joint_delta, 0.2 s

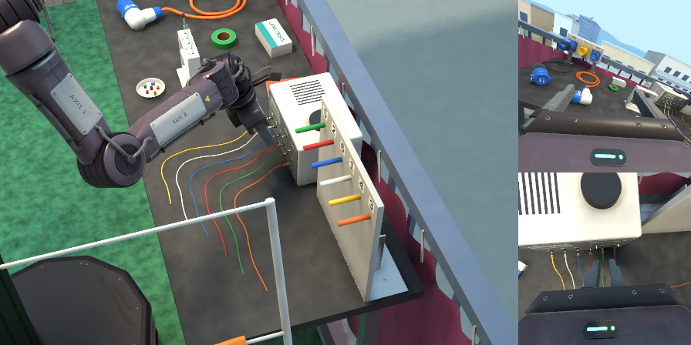R joints 13 29 -28 85 -27 -70 72, 534 -264 936, 34 -24 -91, -31 -94 14, 17. L joints -43 40 -1 88 16 42 -124, 377 397 996, 96 -26 -7, -23 -93 29, 110. Torso joints 945. Base. Camera -139 -1261 2186, 36 55 -75, 83 -56 -2

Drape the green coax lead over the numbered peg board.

R544462502387494530470500 B500500500
